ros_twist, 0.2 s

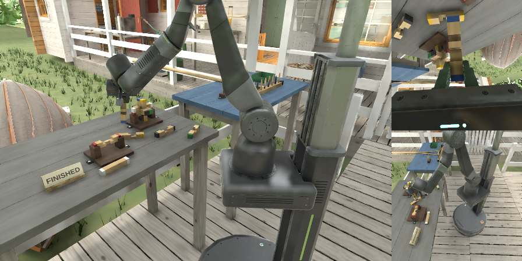R 575 -207 1056, 25 -65 -72, 96 28 8, 22. Base. Camera 231 778 1404, 4 -90 -44, -100 -5 0

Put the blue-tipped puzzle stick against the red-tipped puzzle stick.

twist: {linear: {x: 0.172, y: 0.083, z: -0.038}, angular: {x: -0.54, y: -0.30, z: 1.02}}
gripper: {position: 0.000}
cmd_vel: {linear: {x: 0.000, y: 0.000}, angular: {z: 0.00}}
